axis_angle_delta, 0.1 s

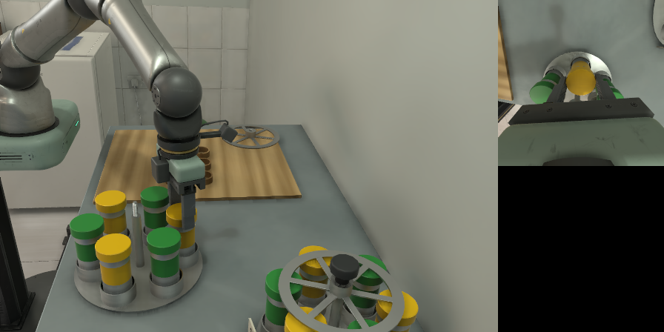R 457 -512 960, 1 -1 -100, 36 -93 1, 54. Base. Camera 469 -1188 1414, 14 87 -47, 99 -13 5

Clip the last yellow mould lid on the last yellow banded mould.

position: 0.0 0.0 1.2; rotation: 0.24 0.96 0.11 0.2; gripper: 4.4
base: 0.0 0.0 0.0
